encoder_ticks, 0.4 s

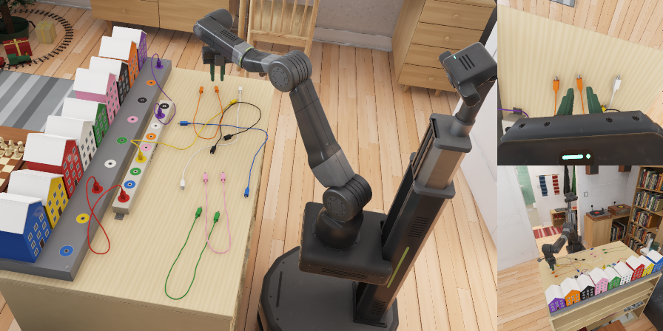R joints 34 48 36 0 96 37, 564 -421 926, 0 0 -100, -94 -33 0, 24. Torso joints 263. Base. Camera 299 1066 1962, 6 -71 -70, -99 -15 7
2437,2599,2457,2049,3137,2466,24,263,0,0,2048

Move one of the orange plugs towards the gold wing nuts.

2436,2603,2462,2046,3126,2469,24,263,0,0,2048
